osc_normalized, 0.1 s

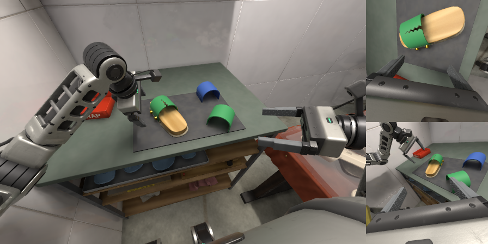R 272 -284 179, 64 69 -34, 72 -69 -6, 110. L 490 19 124, 37 -17 -91, -91 14 -39, 110. Camera 114 -22 429, 66 -19 -73, -27 -96 0

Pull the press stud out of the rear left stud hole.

[0.011, 0.001, 0.000, 0.000, 0.000, 0.001, -1.00, 0.009, 0.002, 0.000, 0.000, 0.000, 0.001, -1.00]
